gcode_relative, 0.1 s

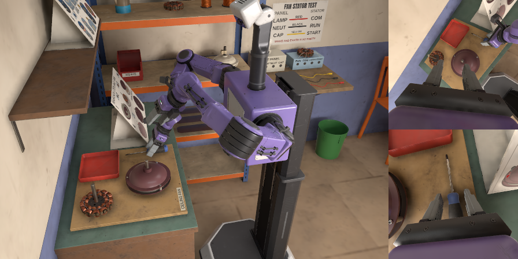R 467 -226 34, 55 -2 -84, -3 -100 0, 52. L 442 17 342, 55 -32 -77, -81 -42 -41, 47. Base. Camera 510 1072 988, -17 -82 -55, -98 21 -1

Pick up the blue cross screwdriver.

T1 G91 G1 X0.3 Y0.9 Z-0.7 A0.0 B0.0 C0.0 S11.8
